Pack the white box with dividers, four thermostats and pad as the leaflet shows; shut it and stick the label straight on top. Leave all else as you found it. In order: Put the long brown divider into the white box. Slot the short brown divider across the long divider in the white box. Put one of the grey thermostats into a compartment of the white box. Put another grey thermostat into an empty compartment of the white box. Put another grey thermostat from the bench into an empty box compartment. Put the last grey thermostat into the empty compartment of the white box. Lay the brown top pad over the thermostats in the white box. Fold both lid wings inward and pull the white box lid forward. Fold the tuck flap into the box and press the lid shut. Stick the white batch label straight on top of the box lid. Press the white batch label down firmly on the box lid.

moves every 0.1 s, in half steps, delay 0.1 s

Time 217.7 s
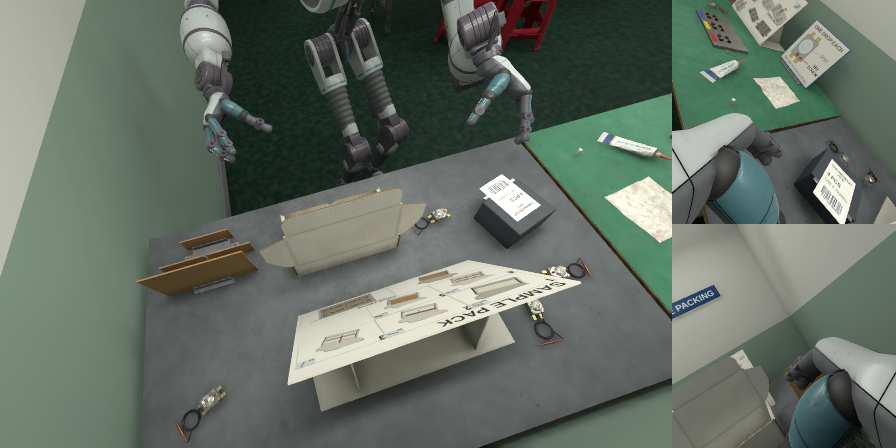C560 R438637393577534446453474416119t521486652i530630654m506630655e389603554 L596642396468551420407469517119t521513652i530370654m506370654e617688519

hold
R500496500 L500496500e482504500
R500488500e496486498 L500486500e443508499
R500474500e493474498 L499472498e415502497
R499462498499500498500e490462498 L499460498e405488497
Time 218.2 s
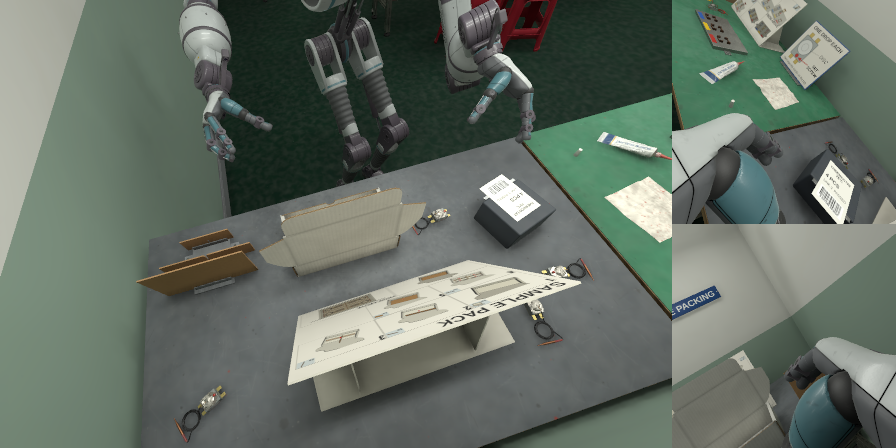C560 R438634393577534446453474416119t521486652i530630654m506630655e388601553 L596639396468551420407469518119t521513652i530370654m506370654e608689518

R499450498e490456498 L500448500499500498500e408474495
R500442500e489448499 L500440500e412466487
R501442502e489450499 L500440500e424462486
R500444500e489456499 L500444500e434458488
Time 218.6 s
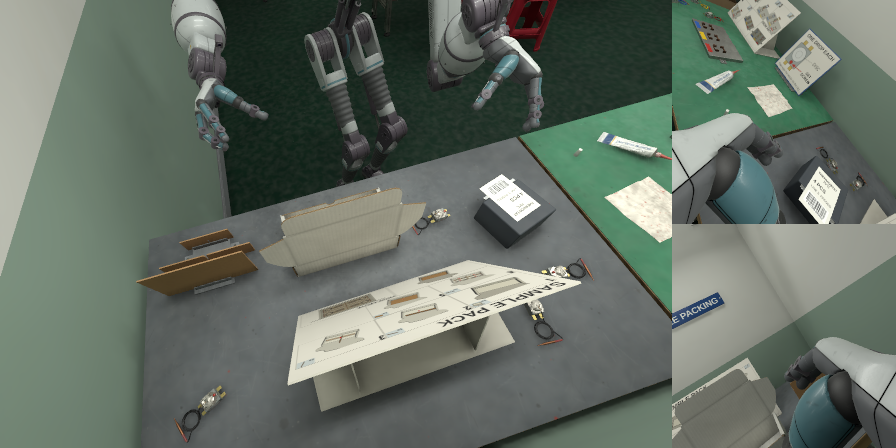C560 R438623393577533446452474416119t521486652i530630654m506630655e386591553 L596627396468550420407469518119t521513652i530370654m506370654e591682515

R502452499e492464499 L500452500e449456499
R502454499497500500500e490466498 L499454498499498498500e454454502
R500454500e489466499 L500452500e457452503
R500452500e489466499 L500450500e455450500
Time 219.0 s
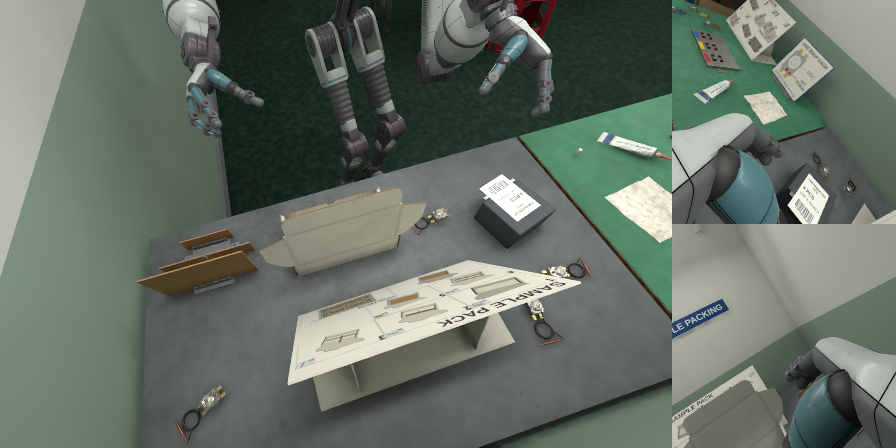C560 R438613393577532446452473416119t521486652i530630654m506630655e384584553 L596617396469550419406470518119t521513652i530370654m506370654e582673515

R500454500e489466502 L500450500e456448501
R500454500e487470500 L500452500e456446504
R498456501e486472502 L500454500e458446507
R498454501e484474500 L498454501e456444507
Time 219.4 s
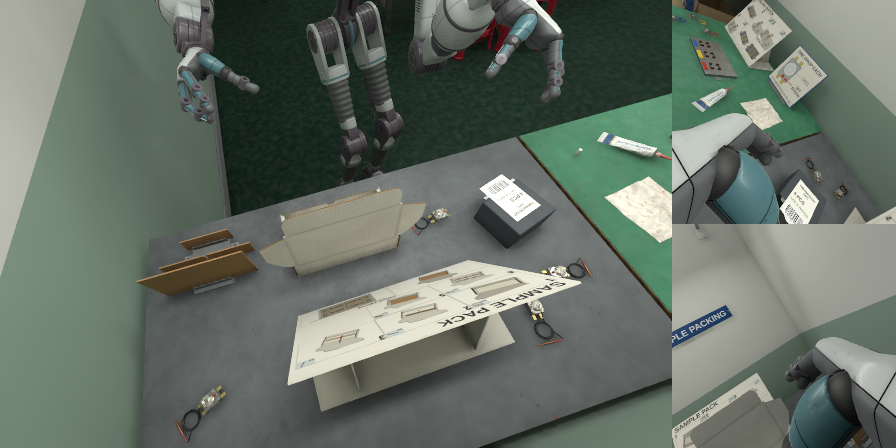C560 R438604393577532445452473416119t521486652i530630654m506630655e382578553 L596607396469550419406470518119t521513652i530370654m506370654e573662515

R500454500500500500500e482476500 L498454501500500500500e451444505
R500454500e482480500 L498454501e449444505
R498460501e480484501 L500460500e444444503
R498466501501500502500e480492501 L500470500e443446507
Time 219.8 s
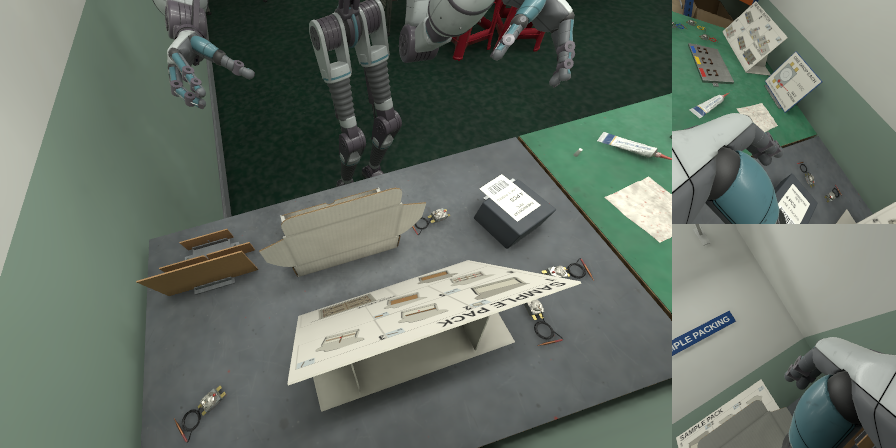C560 R438594393577532445452473416119t521486652i530630654m506630655e378574553 L596598396468549419406470518119t521513652i530370654m506370654e563651516

R500476500e480502499 L498484501503500500500e441450514
R500492500504500502500e486504499 L498502501504500502500e441466509
L498510501e453484501
hold
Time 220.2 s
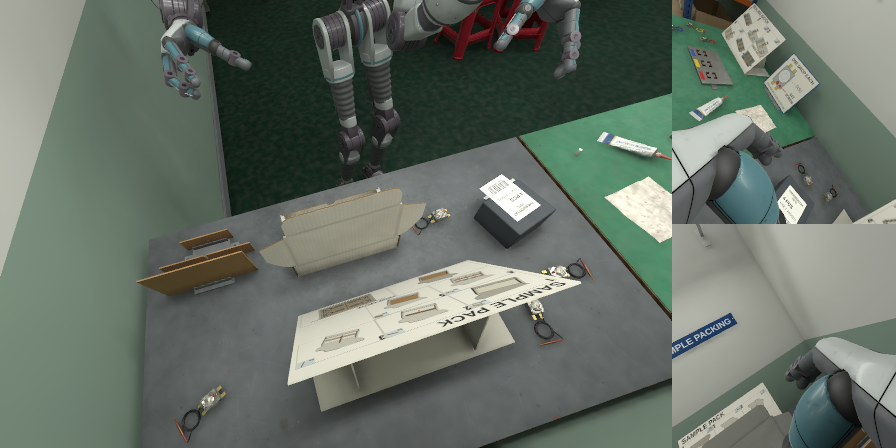C560 R438592394577534446453474416119t521486652i530630654m506630655e375574553 L595597396467551420407468518119t521514652i530370654m506370654e552643518

hold
hold
hold
R498500501
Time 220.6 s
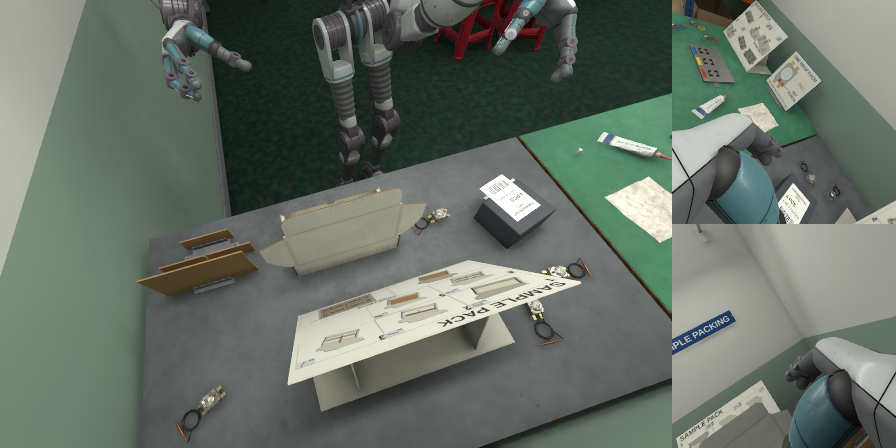C560 R438592393577534446453474416119t521486652i530630654m506630655e375574553 L596597396468551420407469518119t521514652i530370654m506370654e552644517

R498504501501500502500
R501514502 L500498500
R505528503505502503500
R508544506508504503500
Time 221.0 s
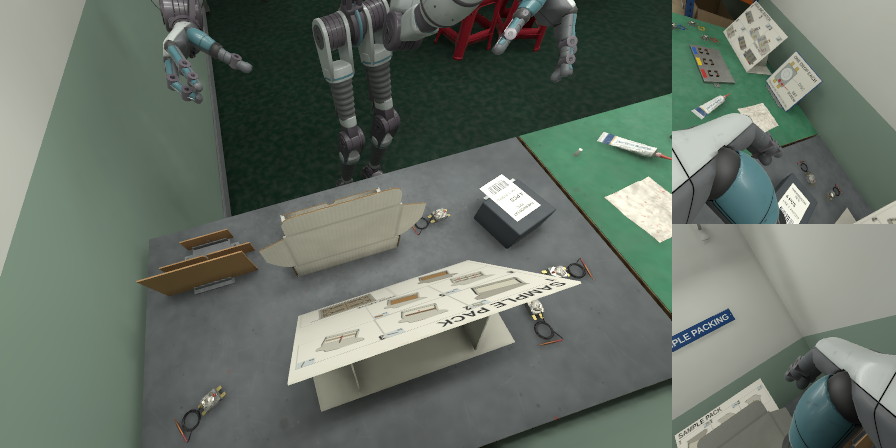C560 R438595394577536446453475416119t521486652i530630654m506630655e376575553 L596597396468551420407469518119t521514652i530370654m506370654e552644517

R511558509510504505500e514522507
R513574512511504506500e514522507
R517586514515506508500e517526507
R520594517516508510500e523532509
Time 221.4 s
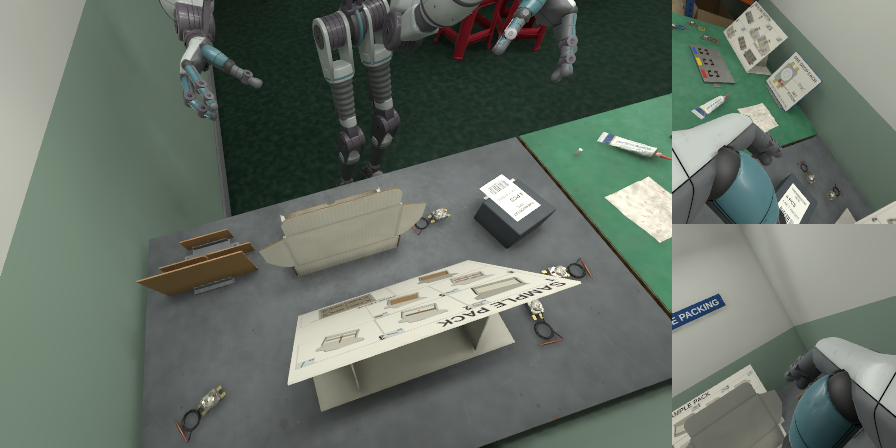C560 R441610396573543447450480416119t521486652i530630654m506630655e380581555 L596597396468551420407469518119t521514652i530370654m506370654e552644518

R524596519516508510500e525534507
R527598522515508511500e525534507
R531594524515508511500e526536506
R534592524512510511500e528536508
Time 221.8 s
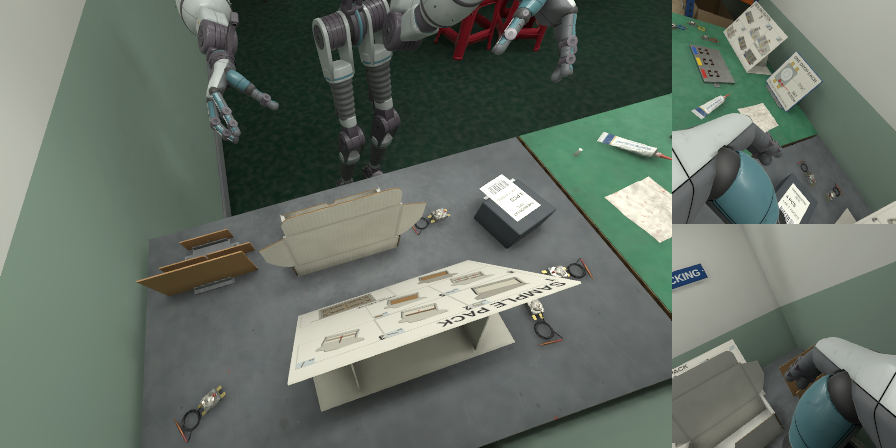C560 R446630400566553447446484417119t521486652i530630654m506630655e386589557 L596597396468551420407469518119t521514652i530370654m506370654e552644517

R535584522512510511500e528536505
R537576521509510511500e528534505
R538564520506508510500e527532501
R538556520504508507500e525528502
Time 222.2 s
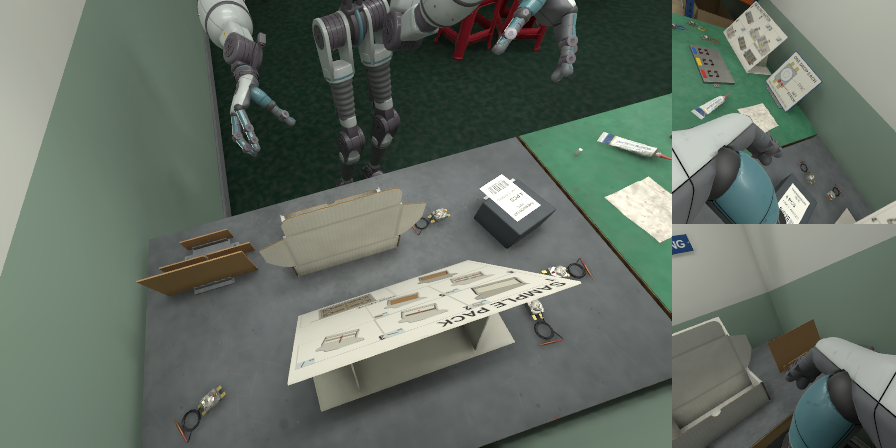C560 R453646405559561446442485420119t521486652i530630654m506630655e393596559 L596597396468551420407469518119t521514652i530370654m506370654e552644518

R537544515502508506500e521526500
R533534514502506506500e516520497
R528526511500506506500e516518500
R522518507e513514497
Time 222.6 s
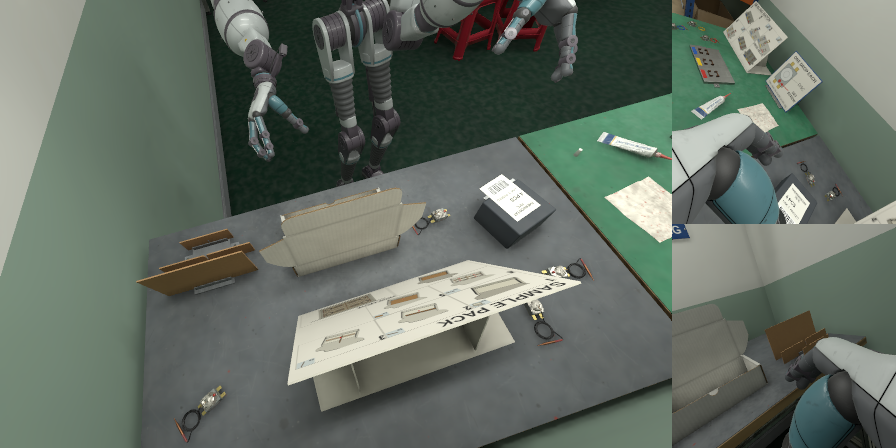C560 R459654407553563444438483423119t521486652i530630654m506630655e398601559 L596597396468551420407469518119t521514652i530370654m506370654e552644518

R517512504498502501500e507510499
R508506503
hold
hold
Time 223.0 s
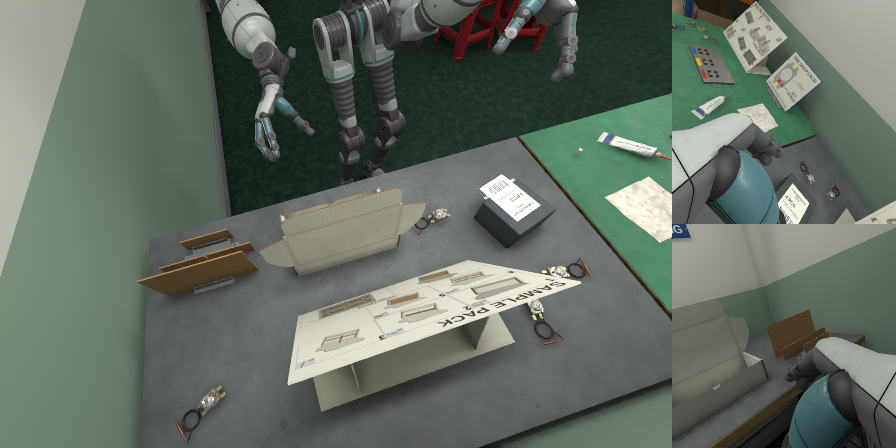C560 R461656408552563443437483424119t521486652i530630654m506630655e399603560 L596597396468551420407469518119t521514652i530370654m506370654e552643518

hold
hold
hold
B502496498
B505492495
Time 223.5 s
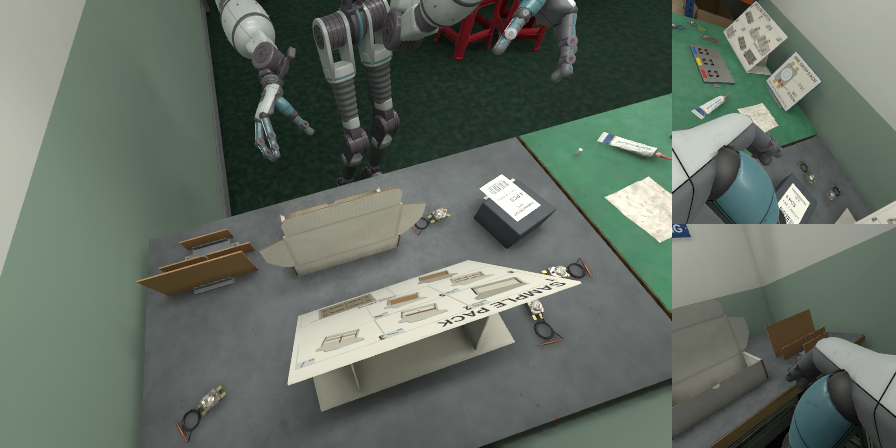C560 R461655408552563443437482424119t521486652i530630654m506630655e399603559 L595597396468550420407469518119t521514652i530370654m506370654e551643517

B508486492
B510481489
R499502496 B513476486
B515472483
